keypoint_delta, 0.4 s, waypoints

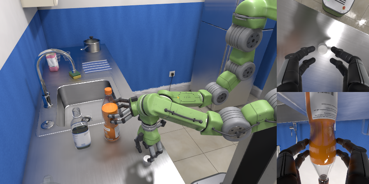R -122 568 716, -97 22 -11, 11 0 -99, 71, tips 18 -44 147, 18 43 147, -18 45 147, -18 -46 147. L 42 657 554, 0 100 0, 62 0 -79, 41, tips 18 29 146, 18 -29 146, -18 -29 146, -18 29 146. Camera 1634, 0 54 84, 100 0 0

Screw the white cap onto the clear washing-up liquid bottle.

R500500500503500476498500523t500525495i500461490m500462491r500538492 L499543500490499512508499489t500491500i500507500m500505500r500493500
